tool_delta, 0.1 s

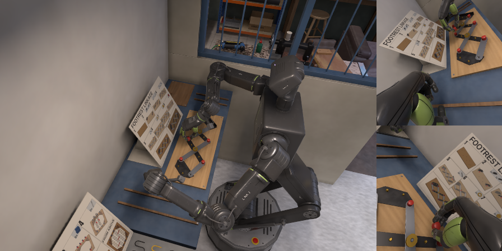R 48 1051 942, 0 100 0, -100 0 -9, 9, tips 15 34 124, 24 58 125, 6 59 125, -10 42 56, -22 42 51. L -89 1031 630, 1 100 0, 17 0 -99, 18, tips 17 -24 106, 17 -70 108, 6 -43 74, -10 -40 66, -21 -39 60. Base. Camera 1950, 3 71 70, 100 -4 0

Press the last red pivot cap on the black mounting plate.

R554501500500500500491t501512496i498493498m500495498r500499501l500500500 L500500500500500500501t500501500i500499500m500500500r500500500l500500500 B500500500
